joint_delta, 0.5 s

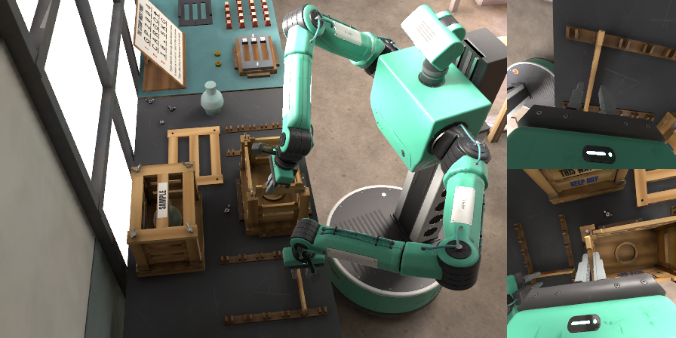R joints 129 -2 -122 84 -66 66 90, 616 79 220, 33 -9 -94, -26 -96 0, 8. L joints 106 51 -113 98 98 -78 -61, 610 312 85, 1 -1 -100, 96 -26 1, 30. Torso joints 542. Base. Camera 980 956 1472, -21 -60 -77, -93 36 -2

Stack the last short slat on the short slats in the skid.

R495493487505498483507492 L492500499499495507500500 B500500500
